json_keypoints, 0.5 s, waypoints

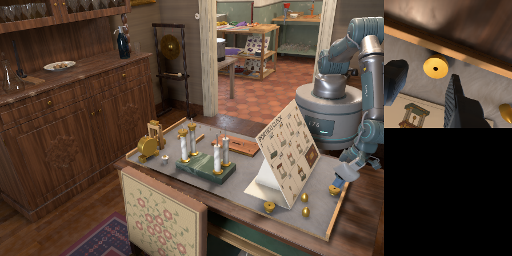R 603 186 79, 2 -30 -95, 100 6 0, 52. Base. Camera 1617 285 796, -71 -54 -45, -58 81 -6
{"arm": {"points": [600.2, 222.5, 193.2, 566.9, 184.0, 78.7, 638.5, 188.6, 78.9]}, "base": [0.0, 0.0, 0.000]}

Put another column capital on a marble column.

{"arm": {"points": [598.6, 208.5, 143.3, 565.4, 170.1, 28.8, 636.9, 174.7, 28.9]}, "base": [0.0, 0.2, 0.000]}
